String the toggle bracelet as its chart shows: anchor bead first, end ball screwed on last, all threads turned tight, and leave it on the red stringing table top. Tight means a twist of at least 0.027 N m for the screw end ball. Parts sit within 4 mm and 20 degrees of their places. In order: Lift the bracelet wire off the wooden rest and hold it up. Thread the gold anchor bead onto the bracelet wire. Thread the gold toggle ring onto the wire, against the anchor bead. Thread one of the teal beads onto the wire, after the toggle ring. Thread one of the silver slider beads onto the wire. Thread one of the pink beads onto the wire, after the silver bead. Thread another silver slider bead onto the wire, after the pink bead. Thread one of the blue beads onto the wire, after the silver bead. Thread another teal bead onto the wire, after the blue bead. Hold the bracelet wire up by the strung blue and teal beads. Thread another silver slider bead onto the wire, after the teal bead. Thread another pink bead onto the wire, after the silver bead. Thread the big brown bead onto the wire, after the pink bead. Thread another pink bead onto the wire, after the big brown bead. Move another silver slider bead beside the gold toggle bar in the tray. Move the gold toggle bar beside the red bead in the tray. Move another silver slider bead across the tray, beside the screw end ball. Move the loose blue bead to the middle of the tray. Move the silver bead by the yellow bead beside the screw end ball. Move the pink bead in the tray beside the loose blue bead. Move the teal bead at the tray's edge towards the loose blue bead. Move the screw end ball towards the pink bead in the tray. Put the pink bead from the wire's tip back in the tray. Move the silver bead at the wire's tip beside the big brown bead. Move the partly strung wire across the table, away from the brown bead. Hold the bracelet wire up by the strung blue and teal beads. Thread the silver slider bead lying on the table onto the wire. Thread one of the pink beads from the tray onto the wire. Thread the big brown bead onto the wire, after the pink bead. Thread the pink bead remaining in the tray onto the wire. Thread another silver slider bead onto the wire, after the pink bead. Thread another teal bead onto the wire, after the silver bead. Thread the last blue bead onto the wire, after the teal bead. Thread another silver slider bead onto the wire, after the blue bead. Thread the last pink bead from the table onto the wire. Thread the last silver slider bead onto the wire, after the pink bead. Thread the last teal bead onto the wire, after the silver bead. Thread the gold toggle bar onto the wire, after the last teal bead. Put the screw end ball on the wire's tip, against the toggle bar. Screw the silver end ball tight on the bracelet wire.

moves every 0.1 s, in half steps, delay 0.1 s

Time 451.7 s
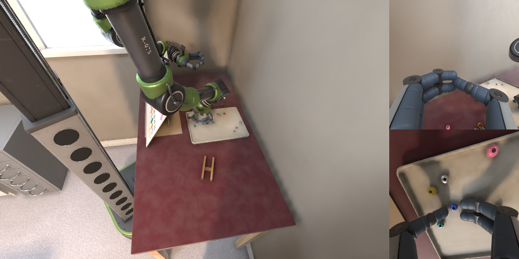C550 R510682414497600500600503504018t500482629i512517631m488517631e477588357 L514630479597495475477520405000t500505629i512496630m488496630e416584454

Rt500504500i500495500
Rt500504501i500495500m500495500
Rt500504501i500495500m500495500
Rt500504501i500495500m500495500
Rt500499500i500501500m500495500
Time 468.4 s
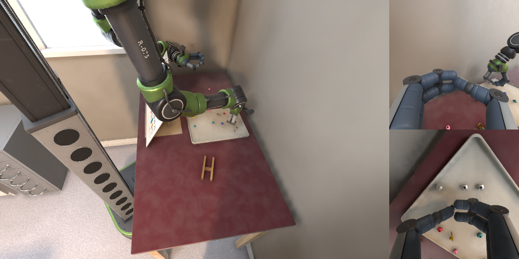C550 R555677413501600503448503415000t500491629i512508631m488506629e479589352 L514630479597495475477520405000t500505629i512496630m488496630e416584454

R505516498501530498500
R503518499
R500518500
R498516499i500499500
R498510499t500501500
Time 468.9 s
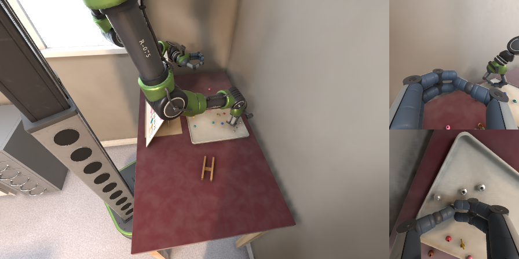C550 R556680413502600503433504426000t500491629i512508631m488506629e480589353 L514630479597495475477520405000t500505629i512496630m488496630e416584454

Rt500499500i500501500m500501500
Rt500497500i500502500m500503500
Rt500496500i500504500m500504500
Rt500495500i500505500m500505500
Rt500492501i500506500m500507501
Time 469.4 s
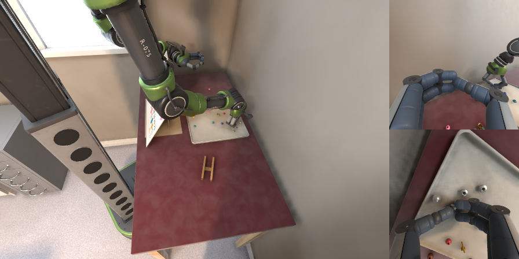C550 R556682413503600503432504426003t500489629i512510631m488508629e480588353 L514630479597495475477520405000t500505629i512496630m488496630e416584454

Rt500494501i500505500
Rt500497501i500504500
hold
Ri500501500
R499492497m500501500
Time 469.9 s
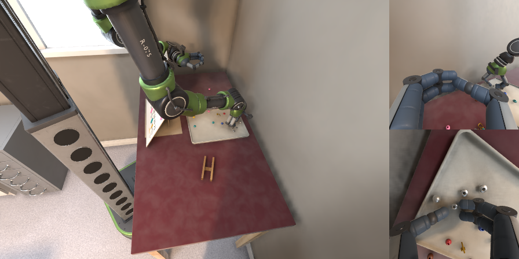C550 R556682413503600503433504426016t500483630i512516631m488515630e480588353 L514630479597495475477520405000t500505629i512496630m488496630e416584454

R499482497
R498468499
R498460499
R498466499
hold
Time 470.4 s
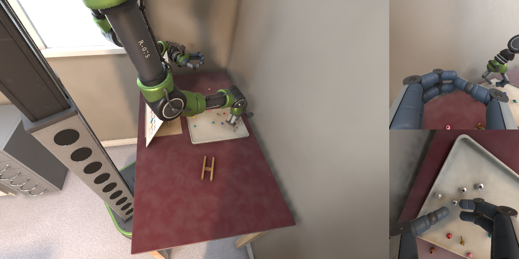C550 R556678413503600503433504426016t500483630i512517631m488516630e478589352 L514630479597495475477520405000t500505629i512496630m488496630e416584454

hold
hold
hold
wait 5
R498496499500488500500t500499500m500501500
R496492500498472499500
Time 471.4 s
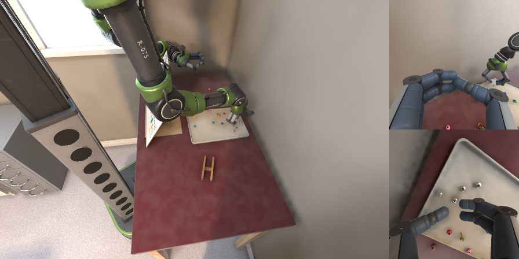C550 R556676413503600503433504426016t500483630i512517631m488516630e478589352 L514630479597495475477520405000t500505629i512496630m488496630e416584454

R490488505498452499500
R481486510498436499500
R473486516500426500500
R465486521500422500500
R456488526500420500500
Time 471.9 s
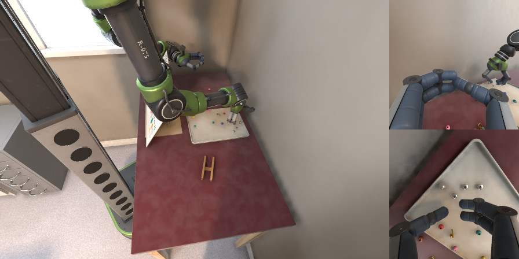C550 R554675414502600502457502410018t500482630i512517631m488517630e478589352 L514630479597495475477520405000t500505629i512496630m488496630e416584454

R450490531500420500500
R444492535500420500500
R440494535500418500500
R435496538499418502500
R433498537499418502500
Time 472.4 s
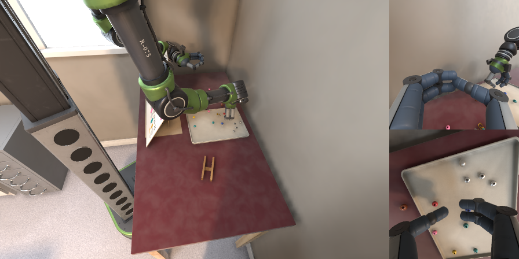C550 R545673420501600502508502400018t500482630i512517631m488517630e480588353 L514630479597495475477520405000t500505629i512496630m488496630e416584454

R433500537499420502500
R435500538500420500500
R436502536498420499500
R441504533497420501500
R446506531497420501500
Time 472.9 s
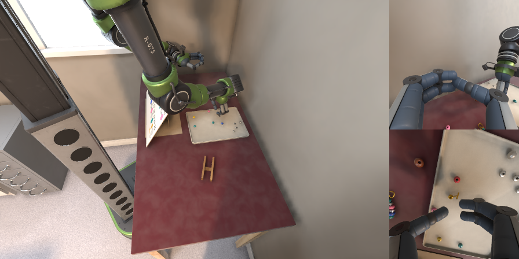C550 R533673427501600501558501418018t500482630i512517631m488517630e482587358 L514630479597495476477520405000t500505629i512496630m488496630e416584454

R452508527497420501500
R460510521499420502500
R468512516499422502500
R477510511499432502500
R487508506499446502500
